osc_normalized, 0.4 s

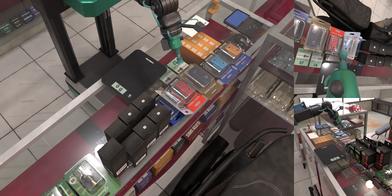R 750 -180 156, 55 -15 -82, 43 -80 43, 40. Camera 1061 -657 820, -37 38 -85, 72 69 -1

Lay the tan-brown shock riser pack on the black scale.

[0.100, 0.447, -0.351, 0.048, -0.002, 0.101, -1.00]
